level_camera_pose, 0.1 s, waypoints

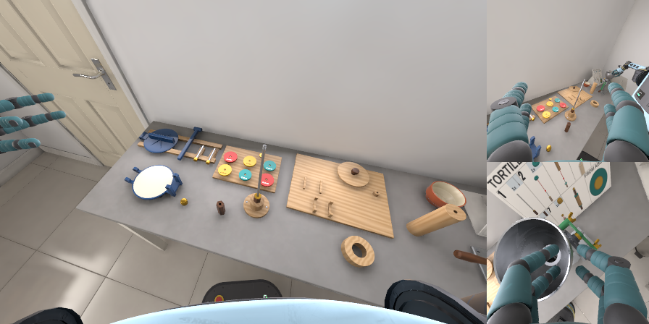R 826 361 21, 30 88 37, 54 16 -83, 24, tips 19 -20 131, 19 21 131, -19 20 131, -19 -20 131. L -370 212 263, 91 7 40, 40 -26 -88, 112, tips 19 66 131, 19 -66 131, -19 -66 131, -19 66 131. Base. Camera 1443, 0 79 61, 100 0 0
R706590255530588537554516417024t500500500i500500500m500500500r500500500 L408553316591507540540474412112t500500500i500500500m500500500r500500500 B500500500

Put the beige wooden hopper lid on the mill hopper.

Rt500499500i500499500m500501500r500499500
